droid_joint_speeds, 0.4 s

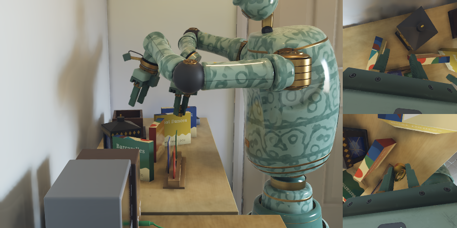R joints 118 54 -111 142 -126 90 -67, 378 -192 922, 18 3 -98, -76 -62 -16, 27. L joints 99 14 -76 95 -143 107 14, 544 -21 1002, 34 -19 -92, -51 -86 -1, 48. Torso joints 256. Base. Camera 554 1550 1310, -8 -97 -22, -100 8 0

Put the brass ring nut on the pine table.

[-0.50, -0.05, -0.17, -0.18, -0.13, -0.14, 0.39, 0.79, -0.01, -0.46, -0.04, -0.68, 0.05, -0.23, -0.24, 0.57, 0.000, 0.000, 0.000, 0.000]
